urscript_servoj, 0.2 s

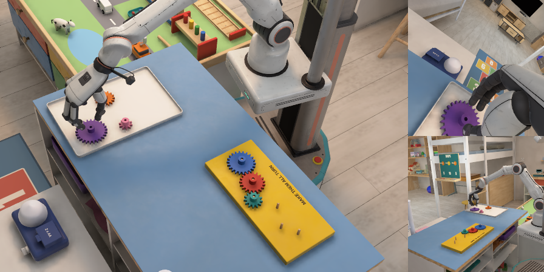R joints -8 31 84 -7 33 -11, 783 131 70, -1 0 -100, 99 17 -1, 38, tips 21 37 176, 33 97 178, 9 96 178, -14 57 94, -31 55 85. Torso joints 377. Camera 949 1374 1455, -27 -58 -77, -93 37 5
servoj([-0.1455, 0.5356, 1.4707, -0.1159, 0.5770, -0.1954])
rq_move(183)
set_thumb([0.021, 0.037, 0.176])
set_index([0.033, 0.097, 0.178])
set_middle([0.009, 0.096, 0.178])
set_ring([-0.014, 0.057, 0.094])
set_little([-0.031, 0.055, 0.085])
set_torso([0.377])

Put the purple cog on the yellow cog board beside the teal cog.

servoj([-0.1477, 0.5341, 1.4707, -0.1192, 0.5782, -0.1913])
rq_move(182)
set_thumb([0.021, 0.036, 0.176])
set_index([0.034, 0.097, 0.178])
set_little([-0.030, 0.055, 0.085])
